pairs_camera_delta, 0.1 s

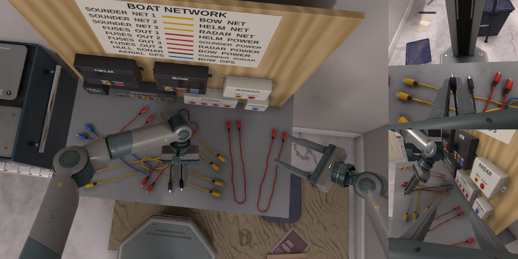R 289 68 1017, -68 -31 66, 55 -82 18, 78. L -48 197 1194, 0 78 63, -100 1 -2, 15. Base. Camera 1271, 0 -21 -98

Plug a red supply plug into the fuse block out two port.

R: position x=+0 y=+0 z=+0 rotation rx=+0.0 ry=+0.1 rz=+0.0 | L: position x=-13 y=-31 z=-5 rotation rx=+6.6 ry=-5.3 rz=-19.8 grip=-15 | base forward=+0 left=+0 turn_left=+0.0
